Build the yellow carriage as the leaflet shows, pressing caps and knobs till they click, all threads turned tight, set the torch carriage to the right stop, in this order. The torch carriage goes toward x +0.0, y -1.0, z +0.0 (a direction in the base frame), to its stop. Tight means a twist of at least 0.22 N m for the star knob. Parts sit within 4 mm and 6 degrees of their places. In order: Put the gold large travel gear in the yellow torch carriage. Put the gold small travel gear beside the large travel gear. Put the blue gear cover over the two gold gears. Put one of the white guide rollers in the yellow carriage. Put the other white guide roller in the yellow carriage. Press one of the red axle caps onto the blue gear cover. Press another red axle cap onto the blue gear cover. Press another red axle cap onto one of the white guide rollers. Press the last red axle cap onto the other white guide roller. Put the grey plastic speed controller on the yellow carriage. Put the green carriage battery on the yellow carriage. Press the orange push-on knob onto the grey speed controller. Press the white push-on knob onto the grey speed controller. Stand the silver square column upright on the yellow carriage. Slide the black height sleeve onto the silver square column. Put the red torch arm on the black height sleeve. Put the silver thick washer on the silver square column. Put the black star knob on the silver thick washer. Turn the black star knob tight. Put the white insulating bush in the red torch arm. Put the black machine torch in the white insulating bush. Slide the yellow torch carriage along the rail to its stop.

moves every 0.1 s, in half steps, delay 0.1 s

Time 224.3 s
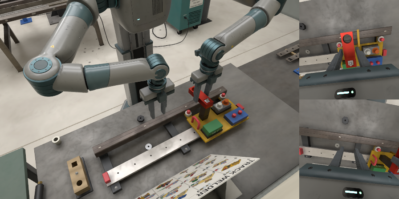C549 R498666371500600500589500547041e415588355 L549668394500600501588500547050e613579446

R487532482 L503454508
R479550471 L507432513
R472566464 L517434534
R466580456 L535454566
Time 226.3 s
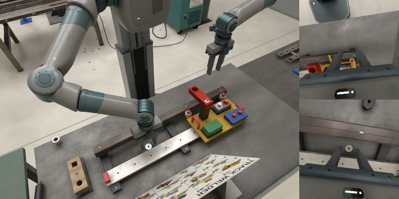C549 R485702353500600500589500547053e406603361 L573666439500600500588500547050e639577488

hold
hold
L498498501
R501498502
hold
L498498501
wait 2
R497508502
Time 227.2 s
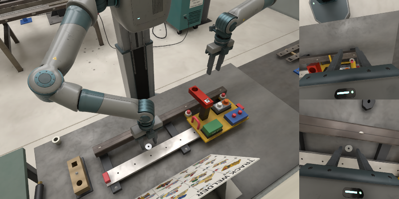C549 R485702353500600500589500547053e407603361 L573666439500600500588500547050e639577488

R497516502
R495522503500498500500
R497522502
R498518501
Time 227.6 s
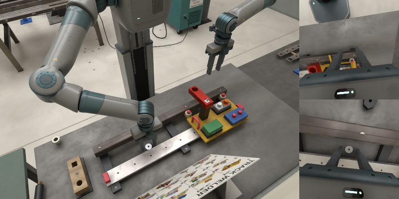C549 R485705353500600500588500547053e407604361 L573666439500600500588500547050e639577488

hold
R501504502
hold
R500500503497500500460
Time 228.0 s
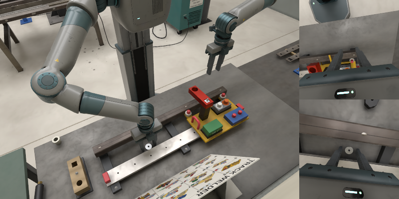C549 R485707353500600500588500547053e407605361 L573666439500600500588500547050e639577488

R498498501497500500460
R498498501500500500463
hold
hold
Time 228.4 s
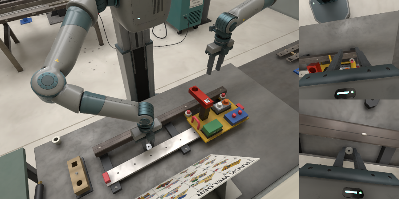C549 R485707353500600500588500547029e407605361 L573666439500600500588500547050e639577488

hold
R500484503
R501466502
R506442505
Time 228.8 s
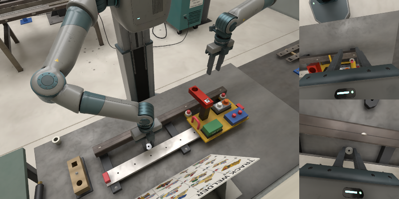C549 R485705353500600500588500547029e407604361 L573666439500600501588500547050e639577488

R517424510499502498500e505462487
R540412521
R562408532
R584414541
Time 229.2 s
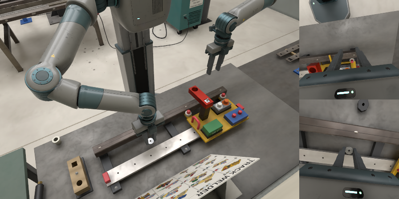C549 R491691356501600499589499546029e409598359 L573666439500600501588500547050e639577488

R594420546498502501500
R598424548
R599426549
R599428549500502500500
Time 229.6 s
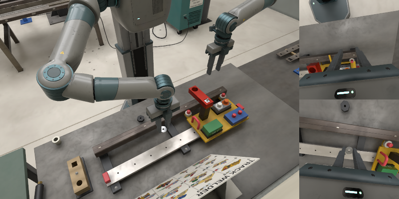C549 R507678363500600499589500546029e424594355 L573666439500600501588500547050e639577488

R601426548
R600426551499502498500
R600426551499502498500
R599428549
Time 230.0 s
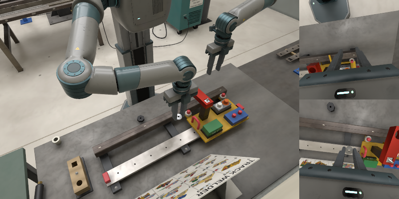C549 R522668371501600498589500545029e437591354 L573666439500600501588500547050e639577488

R599426549499502498500
R599426549
R599430549499502498500
R594452546
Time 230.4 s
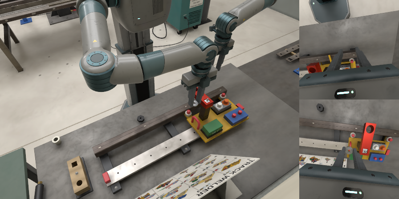C549 R542654380501600498590500544029e460584357 L573666439500600500588500547050e639577488

R584478541
R557508528
R532528517
R509526506
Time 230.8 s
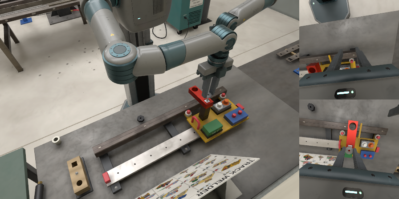C549 R553652385501600498590501543029e471583360 L573666439500600500588500547050e639577488

R500516503
L496498501
R497498502499500498500
hold
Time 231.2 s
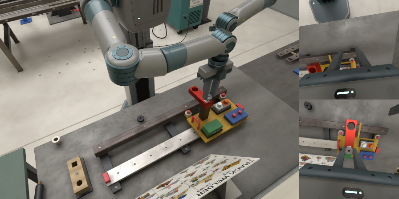C549 R554655386501600498590500543029e472586361 L573666439500600500588500547050e639577488

hold
R497498500
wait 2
R494498499
hold
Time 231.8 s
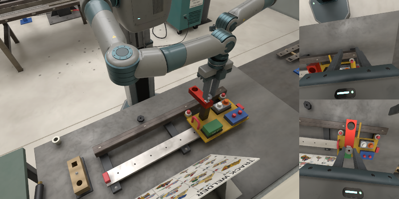C549 R554655386502600497590500543029e472585361 L573666439500600500588500547050e639577488

hold
hold
hold
R497504500501502502500
R496508501
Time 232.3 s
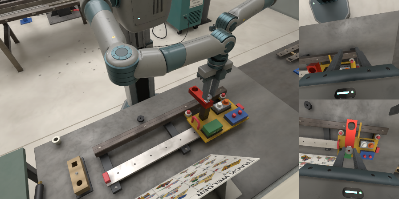C549 R554655385502600497590500543029e472585361 L573666439500600500588500547050e639577488

R497512502
R497514502
R497518500
R497522500
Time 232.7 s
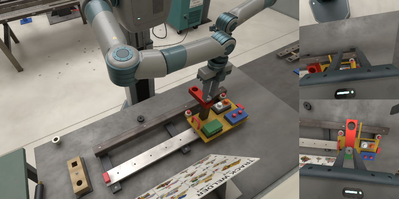C549 R554658385501600498591500543029e472587361 L573666439500600500588500547050e639577488

R497520500
R497516502
hold
R497504502
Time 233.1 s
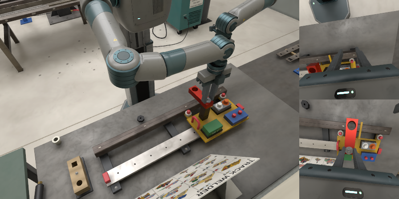C549 R554661385501600497591500542029e472589361 L573666439500600500588500547050e639577488

hold
hold
R496504501501500502513
hold
R498500501
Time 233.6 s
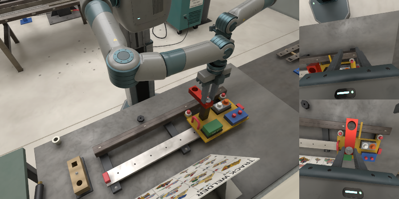C549 R554662385501600498591500542042e472589361 L573666439500600500588500547050e639577488

hold
R497492502
R496476501
R487458502
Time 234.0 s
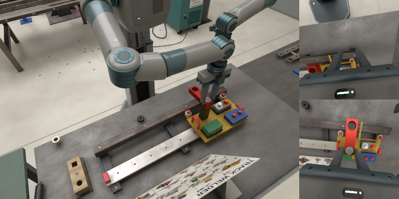C549 R554661385500600498591501542042e472589361 L573666439500600500588500547050e639577488

R468442503
R439456507
R411492510500498500500
R391528512500498500519
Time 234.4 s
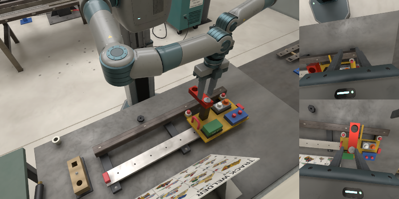C549 R548654386501600498590500543042e469585359 L573666439500600500588500547050e639577488

R383548512503498500500
R383554512
R383558515e399530489
R383556515501498502500
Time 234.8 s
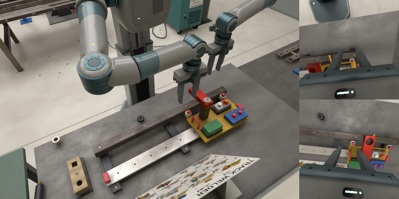C549 R526663388501600498590500544061e448590355 L573666439500600500588500547050e639577488

R382556513
R382556513501498502500
R384558514501498502500
R384556514
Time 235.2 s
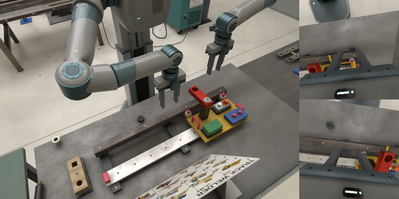C549 R506673390501600499589500545061e430595355 L573666439500600500588500547050e639577488

R384558514503498500500
R384558514
R384560514501498502500
R396564513501498502500
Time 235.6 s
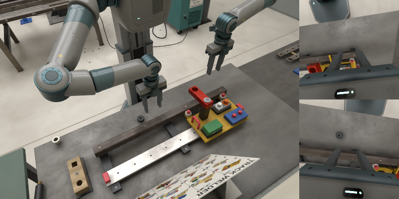C549 R487683392500600500589500546061e410600359 L573666439500600500588500547050e639577488

R417574511
R444574508500498500500
R469566505
R485546503
